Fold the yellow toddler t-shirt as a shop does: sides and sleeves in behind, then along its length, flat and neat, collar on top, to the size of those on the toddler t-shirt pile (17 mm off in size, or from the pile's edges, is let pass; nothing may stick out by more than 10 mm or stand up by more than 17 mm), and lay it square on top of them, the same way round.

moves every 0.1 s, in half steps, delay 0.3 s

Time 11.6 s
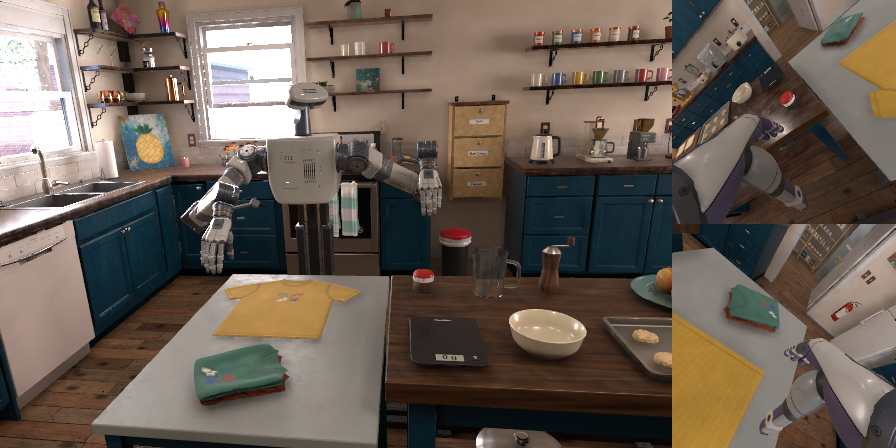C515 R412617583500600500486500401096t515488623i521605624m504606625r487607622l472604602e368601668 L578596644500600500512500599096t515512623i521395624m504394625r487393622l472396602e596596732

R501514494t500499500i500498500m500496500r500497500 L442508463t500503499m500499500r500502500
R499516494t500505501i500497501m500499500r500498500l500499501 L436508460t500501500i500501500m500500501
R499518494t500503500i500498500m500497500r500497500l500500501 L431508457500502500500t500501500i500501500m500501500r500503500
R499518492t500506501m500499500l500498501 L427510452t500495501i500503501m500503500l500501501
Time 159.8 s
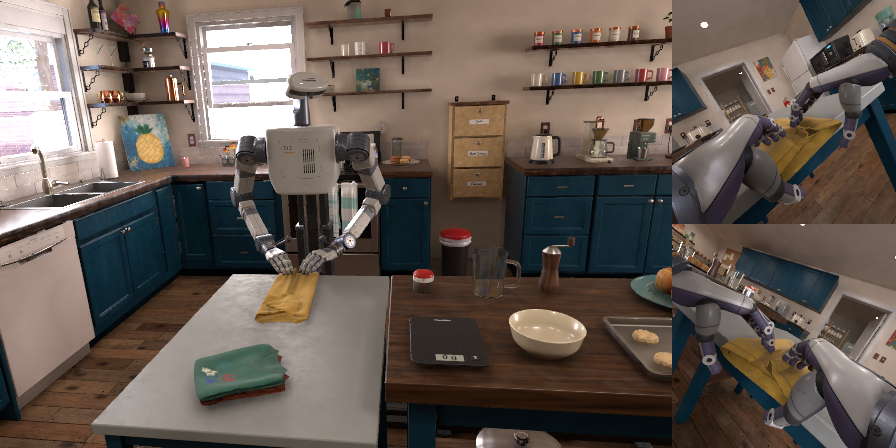C515 R449667679538577449525438425081t515499624i521595626m504594625r487595622l472596607e388606783 L469667678450577461542562566081t515501624i521406626m504405625r487405621l472404606e549606768

R503496486t500506501i500497500m500498500r500496500l500497501 L495498485t500499500i500502500m500501500r500501500l500501500
R502496488t500502500i500496500m500497500r500498500l500499501 L496496489t500497500i500503500m500503500r500503500l500501500
R501494494t500507500i500497500r500497500l500498501 L499496496t500492501m500502500
R500492500t500501500i500497500m500497500r500499500 L500494502t500497500i500504500m500504500r500504500l499500500
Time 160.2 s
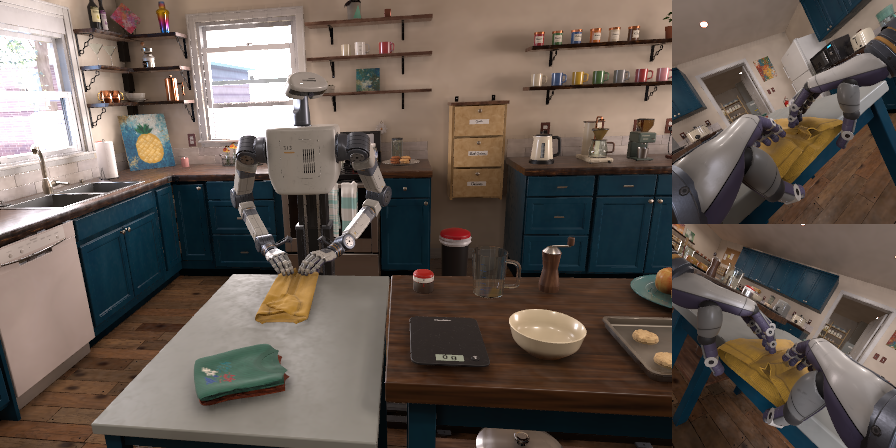C515 R449667676538577449525438425079t515500624i521595626m504594625r487592622l472594607e388607781 L468667676450577461543562566079t515500624i521406626m504406625r487406621l473406608e549608766

R501492506t500509500i500495500m500497500r500496500l500496501 L501492506t500490500i500504500r500505500l499501500
R501490506t501518499i500490500m500494500r500496500l500495501 L501488508t500499500i500504500m500504500r500503500l499500500
R501490506t501528496i500485499m500491499r500496500 L501488508t500491500i500505500m500503500r500505500l500502500
R499488504i500487499m500490499r500494500l500494500 L501486506t500501500m500504500r500503500
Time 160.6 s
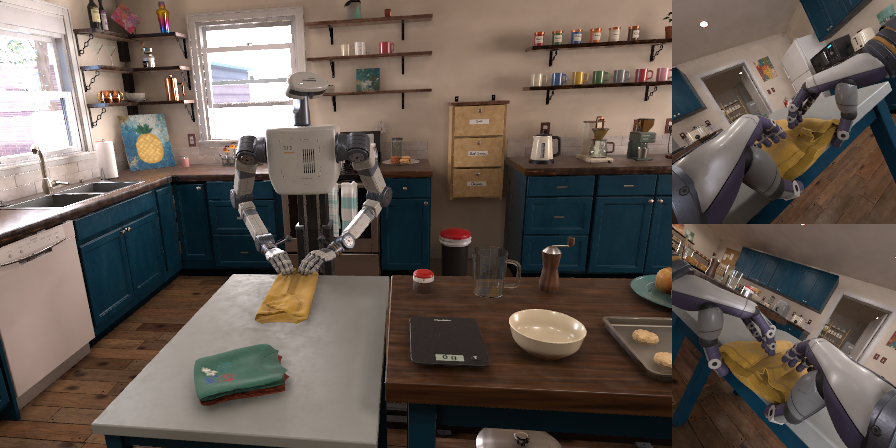C515 R449666675538577449525438425070t515506625i521591626m505591625r487589622l472592608e388607781 L468666675450577461542562566070t515494625i521409626m504409625r487409621l473410609e550608765

R500486502t498491500i500503500m499500500r500499500l501500500 L501486504t500492500i500503500m500502500r500505500l499501499
R500482498t497487501i500506501m499501501r500498500l500499500 L500484500t500500499i500503500m500504500l499498499
R500484498t496485501 L500486500t500494500i500503500m500502500r500505500l499501498
R498486502t499498500i500498500m500496500r500496500l500496500 L502484498t501486498i500509499m500505499r500505500l499502498
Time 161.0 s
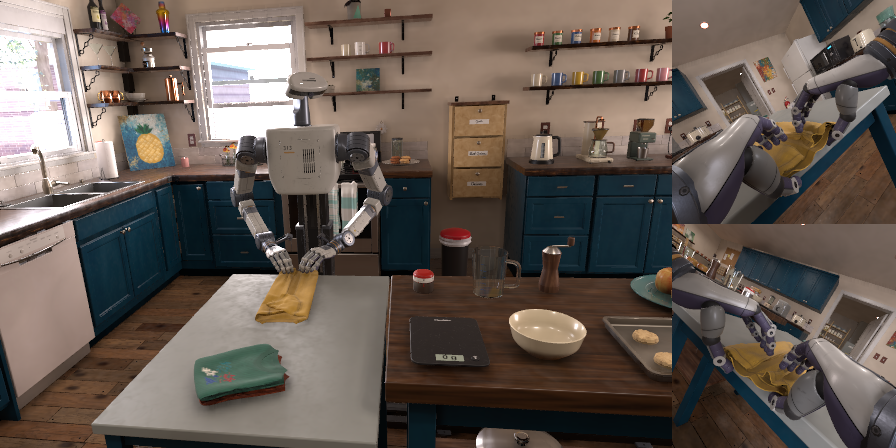C515 R450664678538577450525439425040t518523623i521575625m505580624r487583622l472584609e388606782 L468663676450577461543562566059t515489625i521415625m504414625r488415621l474417611e550607766

R498484502t500504500r500497500 L502484500t500497500i500502500m500501500l499500498
R498484498i500495500m500495500r500495500l500496500 L502486498t500489498i500507499m500505499r500504500l500503499
R501488496t500505500i500497500 L501488496t499505501i500501501m500504501r500502500l500501500
R501492496t500503500m500499500r500494500l500494500 L501490494i500501500m500505500r500501500
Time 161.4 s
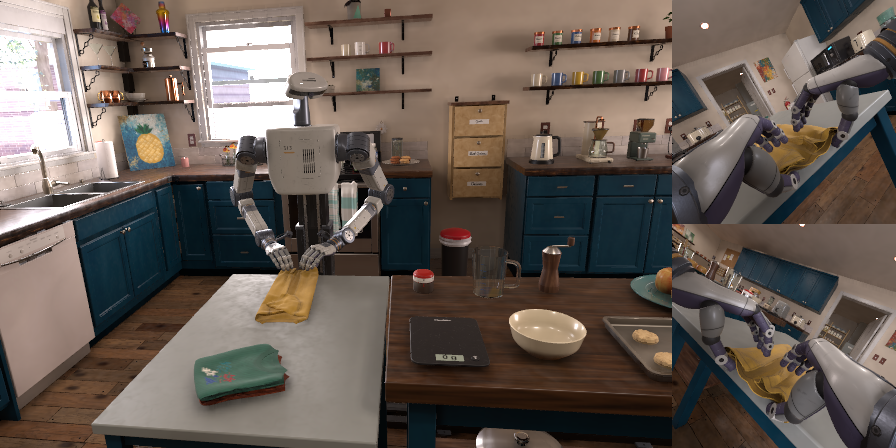C515 R449660677538577449525438425056t514510625i521581626m504581625r487581622l472583610e387605784 L468660676450577461543562566044t516479624i521422625m504418625r488421621l473420609e552605767

R500494498t501514498i500493499m500497499r500494500l500494500
Rt500504500i500497500m500499500r500495500l500494500 Lt500503500
Rt500499500i500501500r500503500l500503500
hold
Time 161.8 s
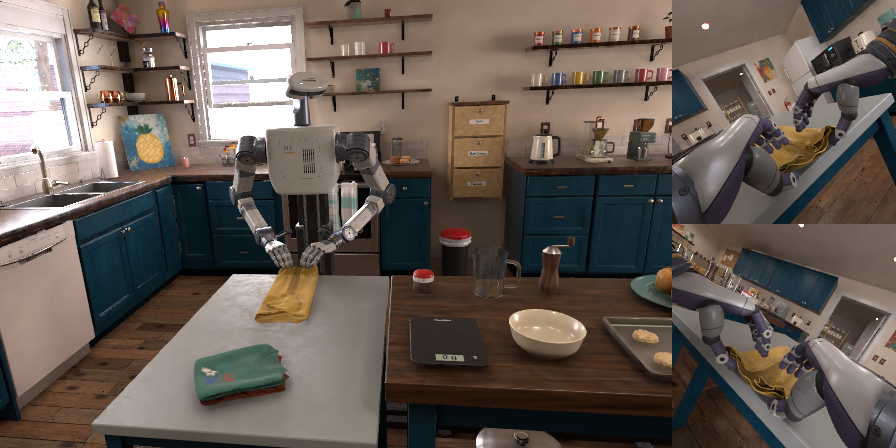C515 R449658677538577449525438425047t515515625i521577626m504577625r487575622l472577610e387604784 L468658676450577461542562566043t515481624i521424625m504422625r488423621l472420609e554605766

Rt500497500
hold
hold
R500502502t500504500i500498500m500499500r500494500l500494500 Lt500496500i500501500r500505500l500506500
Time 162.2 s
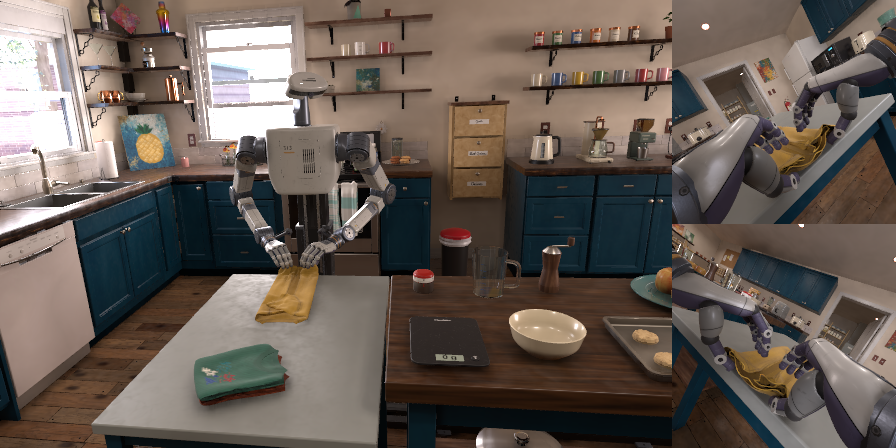C515 R449658677538577449525438425044t515517624i521576625m504576625r487577622l472579610e387604784 L468658676450577461542562566045t515483624i521423625m504423625r488423621l472420609e554605766

R497504504t501512498i500494499m500497499 L502502502t501487498i500506499m500503499
R497504504t500506500i500496500m500498500 L504504503t500496500i500504500m500505500l500504500
R497504504t501517496i500490498m500495499r500497500l500497500 L503504505t500497500i500504500r500504500l500503500
Rt499499501i500497501m500496501 L503504505i500503501m500504501
R499504504t499500501i500497500m500496500r500496500l500497500 Lt500498500i500504500m500504500r500504500l500505500
R499504504i500499501m500496501r500497500 L504504503t500497500i500504500m500505500
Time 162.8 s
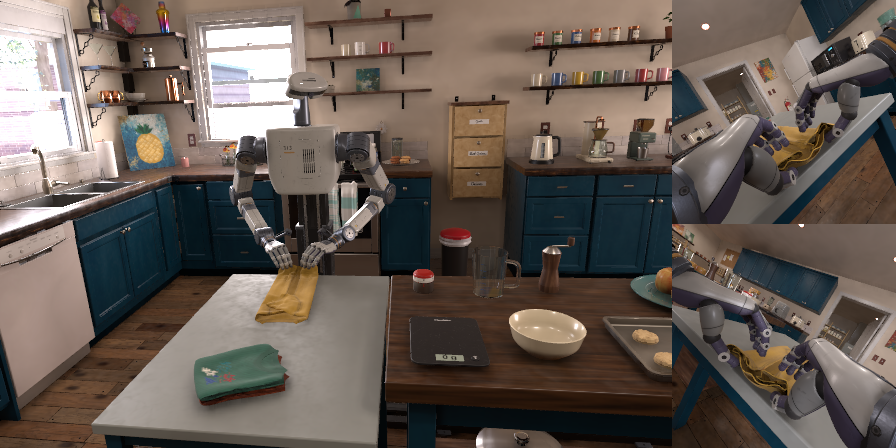C515 R449659677538577449525438425033t516525623i521572625m504574625r487571622l472573610e386604784 L469658676450577461542562566033t515475623i521427625m504426624r488428621l472426609e554605766

R499504504t500503500i500497500m500499500r500495500l500495500 L504506503t500493499i500504499m500502499r500504500l500504500
R498504502t502518495i500490498m500495499r500496500l500495500 L504506503t502480495i500510498m500505499r500504500l500504500
R498504502t500504500i500495500m500495500r500496500l500495500 L502504502t500498500i500504500m500504500r500505500l500505500
R497504504 L502502502t499501502
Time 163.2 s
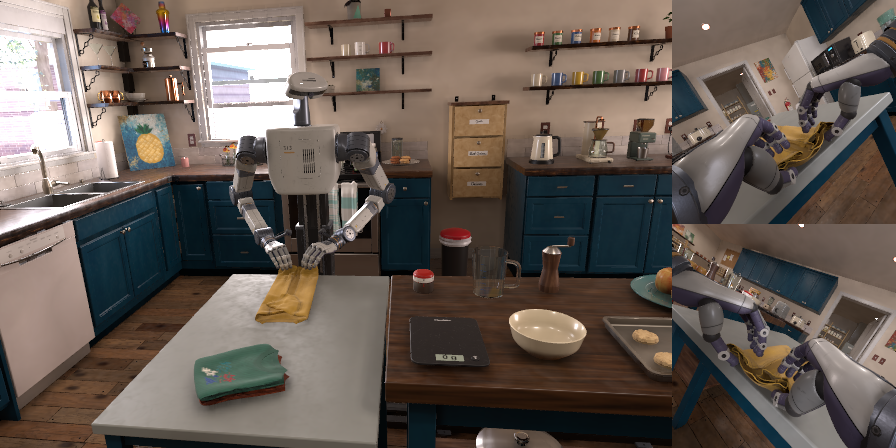C515 R449659678538577449525438425027t515527624i521568625m504570625r487568622l472571610e386604784 L469659677450577461542562566030t515475624i521431625m504430625r488431621l472429609e554604767

R499504504t499496502i500499501m500496500r500496500l500496500 L503504505t499505503i500501501m500503501r500504500l500504500
R499504504t500500501m500495500 Lt500500501i500503501m500504501r500503500
R500504502t502514495i500491497m500496498r500495500l500495500 L504504503t500495500i500504500m500504500r500505500l500504500
R497504504t504530486i499483493m501492496r500495500l500495500 L502504502t500495500i500505500m500505500
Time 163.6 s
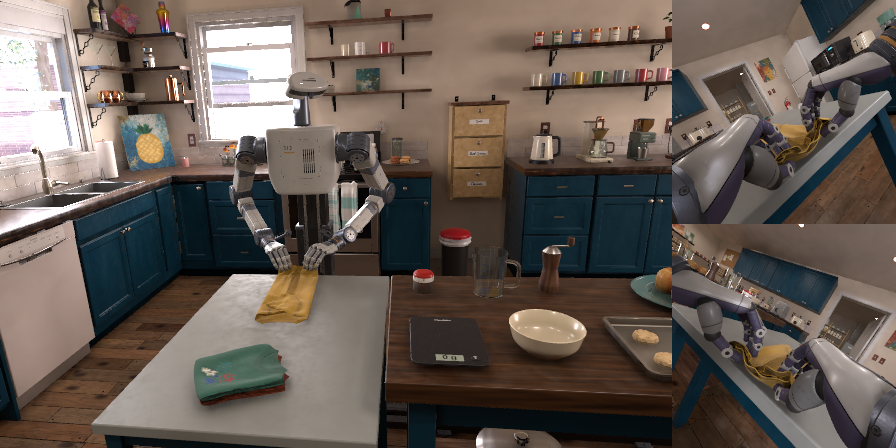C515 R448660678538577449525438425014t515534623i521561625m504564625r487563622l472565610e386603784 L470660677450577461542562566016t515467623i521437625m504436625r488437621l472435609e553604767

R497504504t505538478i499478490m501489495r500495500 L502504502t501484495i500508497m500504498r500505500l500505500
Rt505533481i499480491 Lt503470487i499516494m500508497r500504500l501505500
Rm500492497 Lt504468484i499517493m500509496r500504500
Rt506533481m500492497l501499500 Lt504469483i499518492m501509496
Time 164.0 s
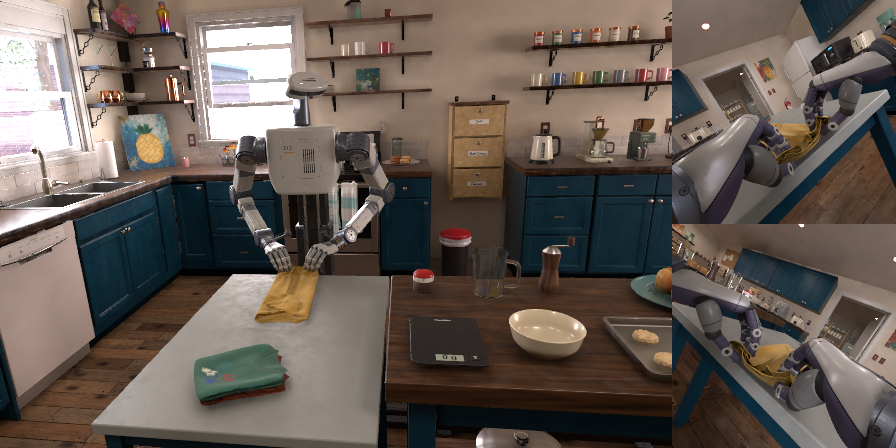C515 R448661679538577449525438425003t516540622i521557624m504559624r487558622l472559610e386603785 L470661678450577461542562566010t515465625i521441625m504440625r488442622l472440609e553604768

Rt506534480i502478490m500491496r500499500l501498500 Lt505465479i500522490m501511495l500501500
Ri503477490r500498500 Lt505464478i500523490r500501500l500501500
Rt506534480m501490496l500498500 Lt506464478i501524489
Lt506464478m501512495r500501500l500501500
